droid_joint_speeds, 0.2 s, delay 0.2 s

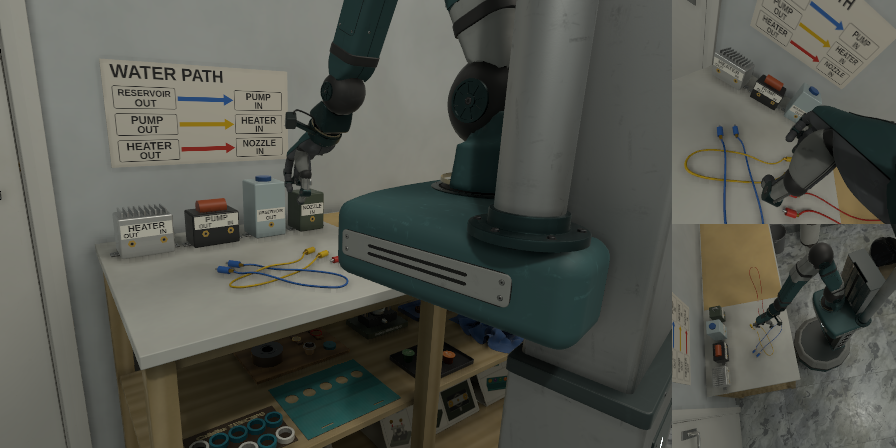R joints 7 13 141 -14 15, 484 -30 170, 7 15 -99, 94 -33 2, 37, tips 16 8 119, 16 77 109, 6 43 75. Torso joints 670. Base. Camera -191 512 338, 69 -68 -25, -70 -72 2

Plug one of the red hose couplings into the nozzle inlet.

[0.42, 0.73, 0.10, -0.93, 0.46, 0.80, -0.003, 0.030, 0.024, 0.009, -0.058, -0.020, -0.003, -0.001, -0.015, 0.000, 0.000, 0.000, 0.00]
